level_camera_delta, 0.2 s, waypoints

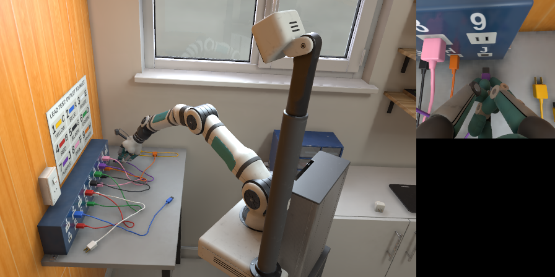R -388 900 1383, -62 78 -5, 63 53 56, 15, tips 0 24 107, -23 9 81, 12 7 146, 4 -8 128, -11 -8 145. Base. Camera 944, 3 48 88, 100 -5 0

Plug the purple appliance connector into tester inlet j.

R498502499500500500501t500504493i503498513m484488488r504496493l518510488 B500500500
